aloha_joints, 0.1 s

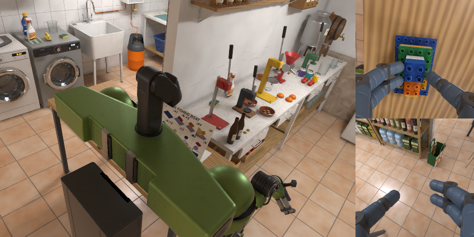R joints -1 8 131 -7 -81 129, 576 -304 389, 40 -59 -70, -84 -54 -2, 43, tips 0 -30 145, 12 30 146, -12 30 146. L joints 55 35 50 33 -61 119, 488 713 102, -1 2 -100, 100 9 0, 32, tips 0 25 145, 12 -24 146, -12 -24 146. Torso joints 816. Base. Camera -315 -373 1259, 63 52 -58, 69 -71 12
[0.959, 0.615, 0.873, 0.579, -1.056, 2.085, 0.25, 0.000, 0.025, 0.145, 0.012, -0.024, 0.146, -0.012, -0.024, 0.146, -0.022, 0.143, 2.281, -0.125, -1.408, 2.251, 0.34, 0.000, -0.030, 0.145, 0.012, 0.030, 0.146, -0.012, 0.030, 0.146, 0.816, 0.000, 0.000, 0.000]

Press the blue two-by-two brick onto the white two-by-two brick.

[0.875, 0.526, 1.120, 0.472, -1.062, 2.154, 0.33, 0.000, 0.030, 0.145, 0.012, -0.029, 0.146, -0.012, -0.030, 0.146, -0.019, 0.143, 2.280, -0.122, -1.407, 2.250, 0.34, 0.000, -0.031, 0.145, 0.012, 0.030, 0.146, -0.012, 0.030, 0.146, 0.816, 0.000, 0.000, 0.000]
